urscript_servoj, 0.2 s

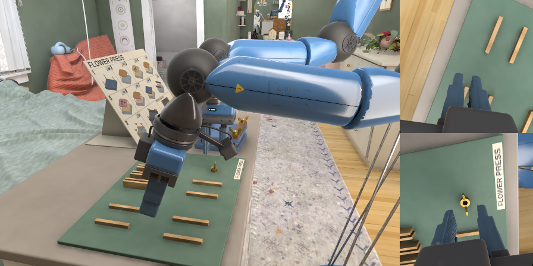R joints -32 21 73 0 -94 121, 488 39 70, 0 0 -100, -100 -1 0, 30. L joints 12 6 94 0 -79 0, 539 310 84, 34 7 -94, 20 -98 0, 11. Torso joints 752. Base. Camera 354 680 362, 24 -90 -36, -97 -25 -2
servoj([-0.5576, 0.3581, 1.2809, 0.0003, -1.6407, 2.1201]) # right
rq_move(172) # right
servoj([0.2037, 0.0970, 1.6369, 0.0029, -1.3783, -0.0011]) # left
rq_move(224) # left
set_torso([0.752])
set_base([0.000, 0.000, 0.0000])

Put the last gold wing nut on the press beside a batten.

servoj([-0.5575, 0.3580, 1.2773, -0.0003, -1.6369, 1.6925]) # right
